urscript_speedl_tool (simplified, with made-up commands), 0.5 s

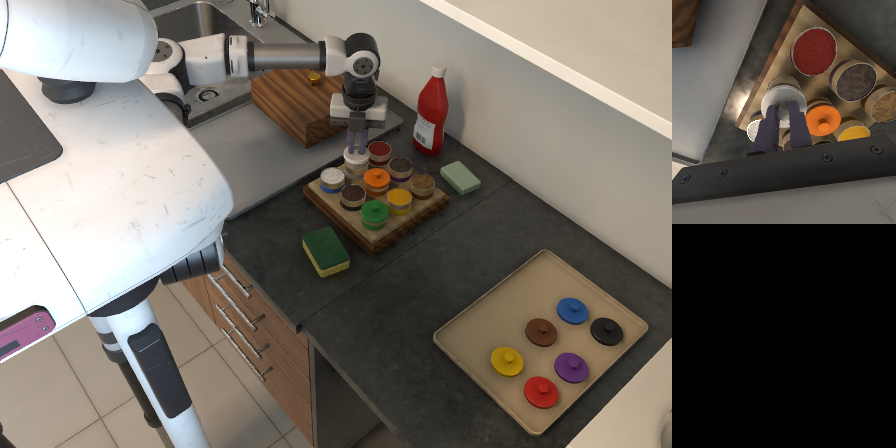R 52 846 974, 0 100 0, 99 0 -11, 13. Base. Camera 951, 1 75 67, 100 -1 0

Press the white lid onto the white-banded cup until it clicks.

speedl(in_tool([0.002, 0.002, 0.037, 0.00, 0.00, 0.00]), a=5)
rq_move(255)
set_base([0.000, 0.000, 0.000])
